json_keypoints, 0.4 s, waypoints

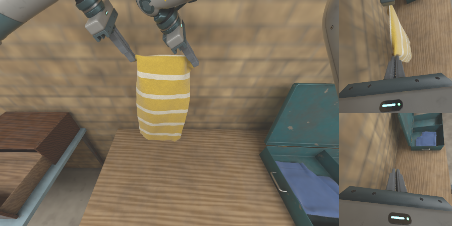R 664 -102 648, 27 -58 -77, -95 0 -33, 3. L 662 150 669, 30 -38 -88, -95 0 -32, 3. Base. Head 0 42. Camera 141 2 845, 74 0 -67, 0 -100 0
{"right": {"points": [631.8, -32.7, 740.8, 674.5, -101.8, 651.9, 652.8, -101.8, 644.4]}, "left": {"points": [626.1, 195.6, 773.7, 651.2, 150.5, 664.8, 673.1, 150.4, 672.3]}, "base": [0.0, 0.0, 0.000], "head": [0.000, 0.732]}

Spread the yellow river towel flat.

{"right": {"points": [685.8, -33.6, 726.3, 734.4, -102.9, 640.6, 716.0, -103.0, 632.6]}, "left": {"points": [679.1, 195.2, 758.6, 714.0, 150.0, 652.5, 733.2, 150.0, 660.9]}, "base": [-0.3, 0.1, 0.000], "head": [0.001, 0.734]}
